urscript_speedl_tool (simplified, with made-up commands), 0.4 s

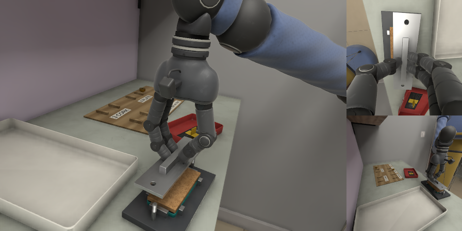R 32 222 358, 1 100 1, -88 0 47, 8, tips 0 -15 176, 15 15 177, -15 15 178. Base. Camera 318, 4 39 92, 99 -11 0

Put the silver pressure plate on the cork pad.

speedl(in_tool([0.025, -0.027, 0.019, 0.00, 0.00, 0.00]), a=5)
rq_move(255)
set_thumb([0.000, 0.000, 0.000])
set_index([0.000, 0.000, 0.000])
set_middle([0.000, 0.000, 0.000])
set_base([0.000, 0.000, 0.000])
